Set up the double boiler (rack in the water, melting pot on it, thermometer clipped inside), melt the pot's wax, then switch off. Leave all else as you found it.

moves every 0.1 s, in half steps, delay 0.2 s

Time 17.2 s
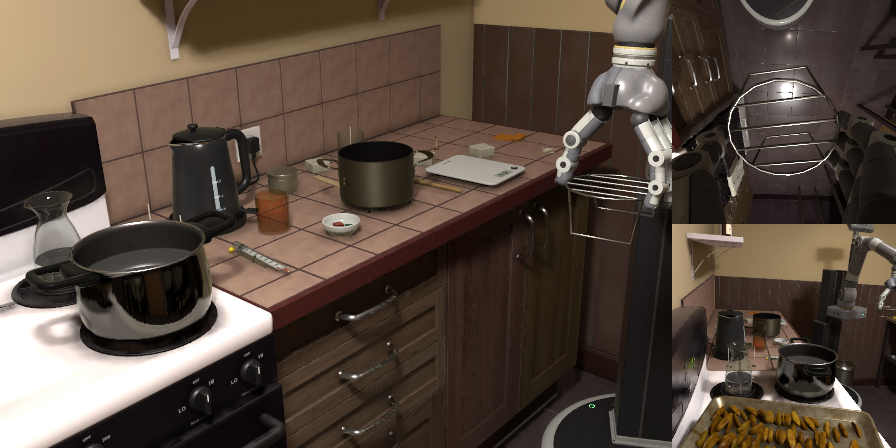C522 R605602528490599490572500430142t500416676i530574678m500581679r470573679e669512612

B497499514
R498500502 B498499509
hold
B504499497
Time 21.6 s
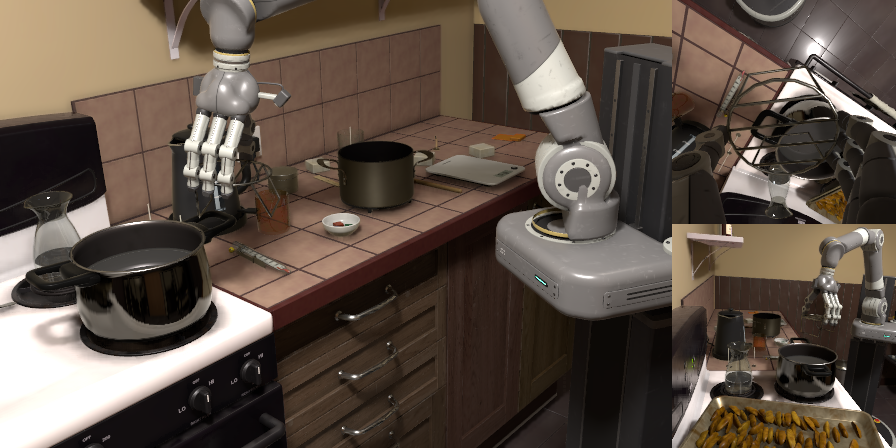C522 R444601571487599504469500405142t500415676i530574678m500580679r470572679e550516561

R410500468500512502500
R410500468498514502500
R412500470498512502500
R420500473500510502500
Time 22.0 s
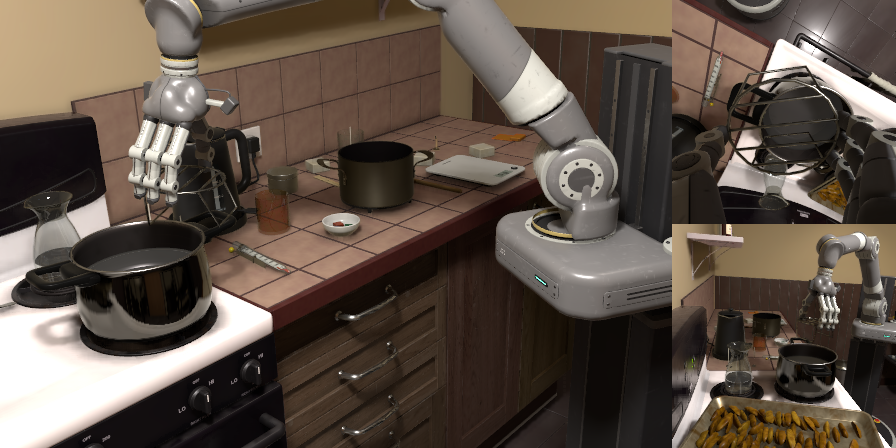C522 R424602564488599505459499409142t500415676i530574678m500580679r470572679e532529559

R440498480500508502500
R459498485500506502500
R479496493
hold
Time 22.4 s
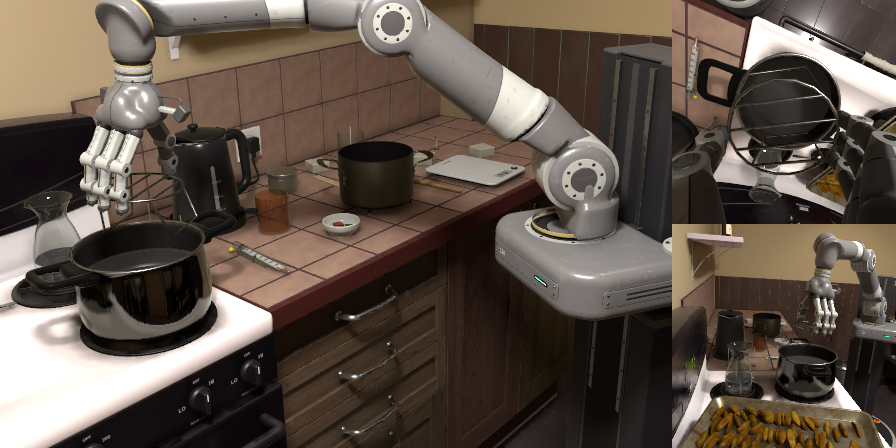C522 R411602559488599506453500412142t500415676i530574678m500580679r470572679e517543556

hold
hold
hold
R496518501
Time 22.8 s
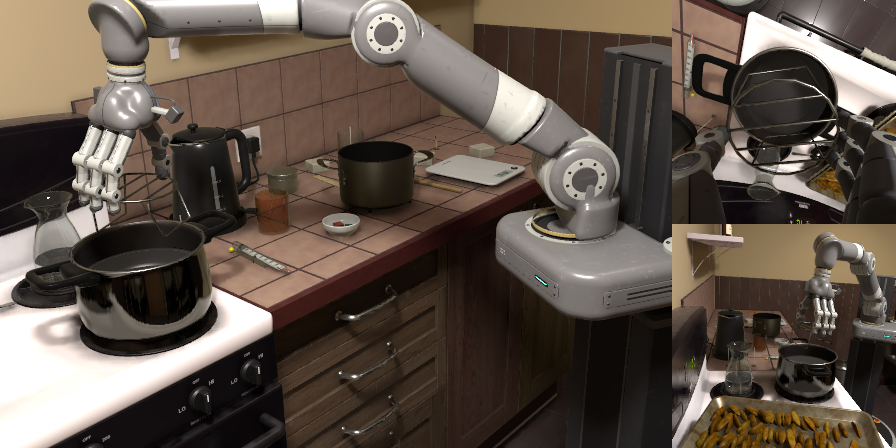C522 R410602559488599506453499412142t500415676i530574678m500580679r470572679e517544556

R492538501
R490560500
R490572500
R494578501
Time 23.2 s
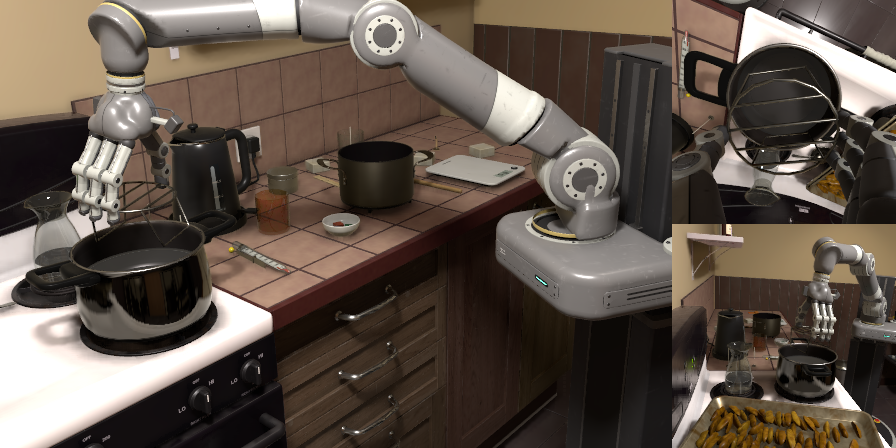C522 R408612559488599506453499412142t500415676i530574678m500580679r470572679e516545556

R498576500
R500576500
R500574498
R500568498
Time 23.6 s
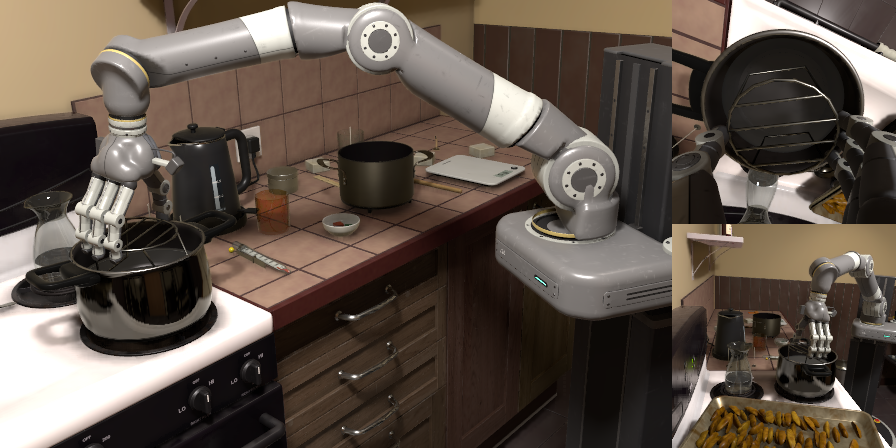C522 R407627559488599506453500412142t500415676i530574678m500580679r470572679e514547557

R500560500
R502542500
R502526500t500519504i500490501m500491502r500491501
R500518500
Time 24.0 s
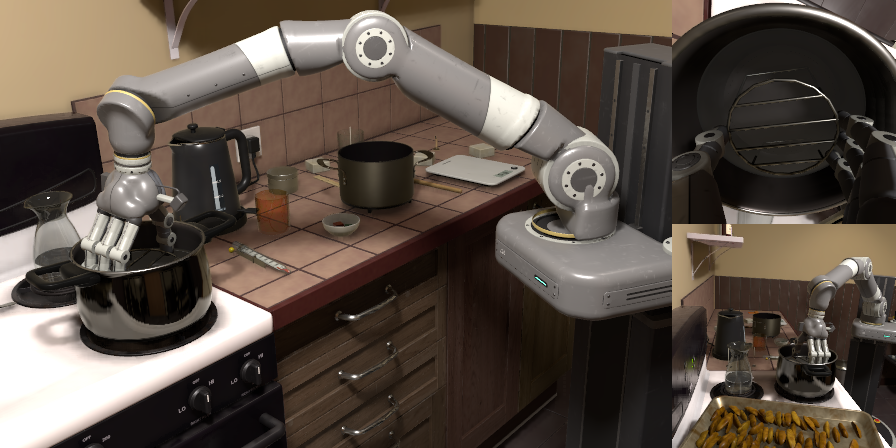C522 R407641559488599506453499412142t500415676i530574678m500580679r470572679e512550557

R500516500
R500510500
hold
hold
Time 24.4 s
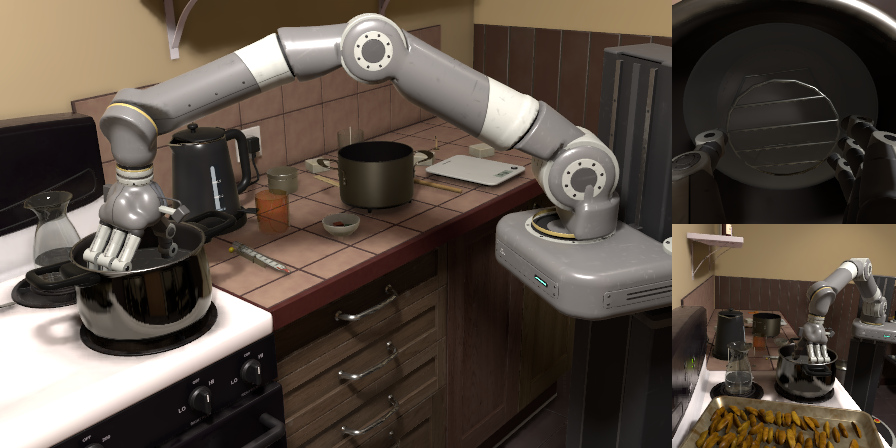C522 R407643559487599506453500412141t500415676i530574678m500580679r470572679e512551557

R500504500t500517503i500492501m500493501r500493501
Rt500509503i500501502m500498501r500501501
Rt500499501i500510501m500504500r500511500
Rt500496500i500507501m500506500r500509500
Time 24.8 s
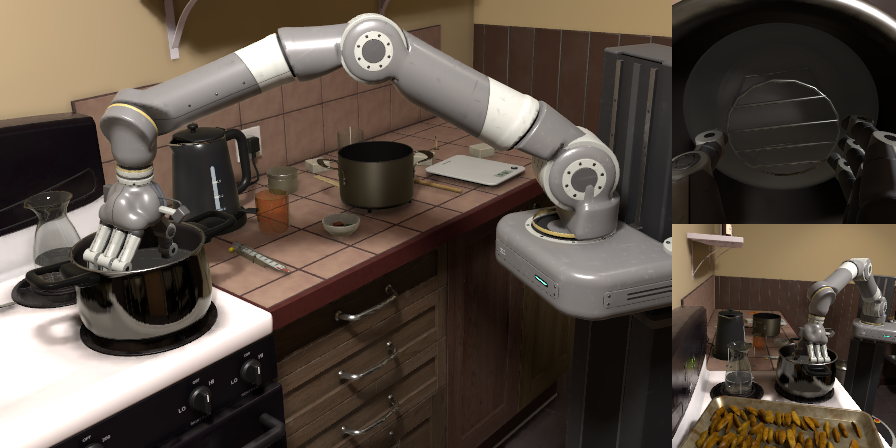C522 R407643559487599506453500412142t500416676i530575678m500581678r470573678e512551557

Rt500495500i500510499m500505500r500511499
Rt500496499i500505499
Rm500501500r500504500
Rm500499500r500501500
